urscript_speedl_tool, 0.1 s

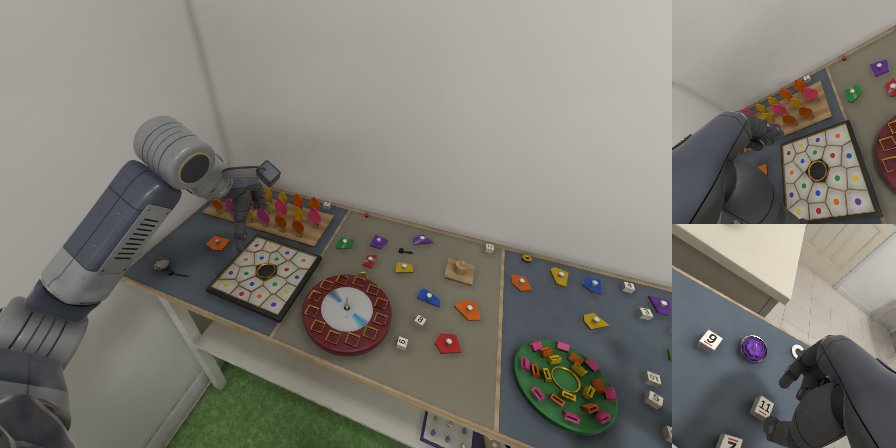R 620 608 131, 0 100 0, 83 0 -55, 19, tips 15 23 124, 15 71 125, 6 43 74, -10 40 66, -22 39 60. L -162 391 451, 0 100 0, -14 0 -99, 96, tips 15 12 123, 21 -106 124, 4 -106 125, -13 -107 122, -28 -104 102. Base. Camera 1442, -1 66 75, 100 1 0

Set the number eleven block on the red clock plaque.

speedl(in_tool([0.000, 0.001, 0.031, 0.00, 0.00, 0.00]), a=5) # right
rq_move(204) # right
set_thumb([0.000, 0.000, 0.000]) # right
set_index([0.000, 0.000, 0.000]) # right
set_middle([0.000, 0.000, 0.000]) # right
set_ring([0.000, 0.000, 0.000]) # right
set_little([0.000, 0.000, 0.000]) # right
speedl(in_tool([0.000, 0.000, 0.000, 0.00, 0.00, 0.00]), a=5) # left
rq_move(0) # left
set_thumb([0.000, 0.000, 0.000]) # left
set_index([0.000, 0.000, 0.000]) # left
set_middle([0.000, 0.000, 0.000]) # left
set_ring([0.000, 0.000, 0.000]) # left
set_little([0.000, 0.000, 0.000]) # left
set_base([0.000, 0.000, 0.00])
